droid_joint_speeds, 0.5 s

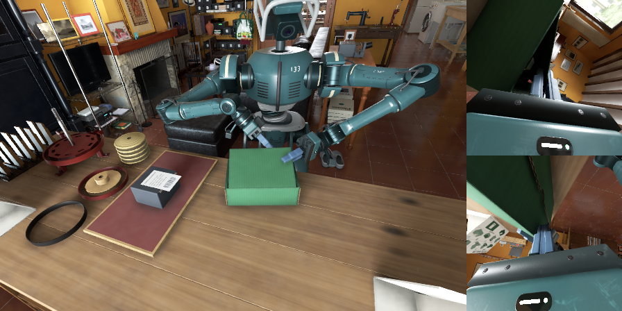R joints 69 47 -67 128 -99 60 -26, 382 -23 975, 18 68 -72, -94 -11 -33, 0. L joints 106 46 -136 128 -51 -33 -115, 442 33 963, 56 -81 -19, 34 1 94, 7. Torso joints 351. Base. Camera 1078 -11 1450, -79 -17 -59, -16 98 -6

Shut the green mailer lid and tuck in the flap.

[0.05, 0.03, 0.11, -0.29, 0.29, 0.08, -0.38, 1.00, 0.00, 0.00, 0.00, 0.00, 0.00, 0.00, 0.00, 1.00, 0.000, 0.000, 0.000, 0.000]
